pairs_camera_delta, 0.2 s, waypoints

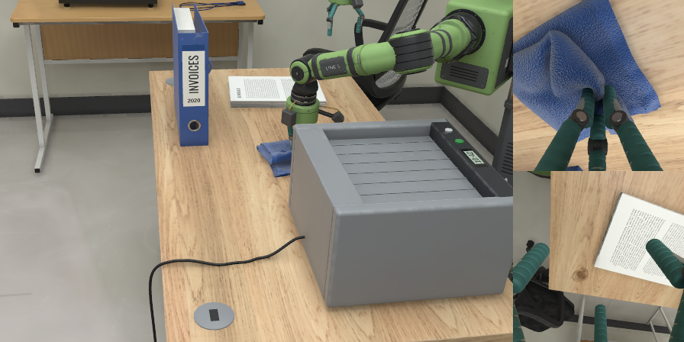R 252 -426 2068, -4 88 48, -58 37 -72, 102. L 107 -53 1762, -6 84 54, 30 53 -79, 10. Camera 839, 4 -88 -48

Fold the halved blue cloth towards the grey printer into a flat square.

R: grip=+1 | L: position x=+0 y=-1 z=-3 rotation rx=-0.8 ry=+0.1 rz=-0.3 grip=+17
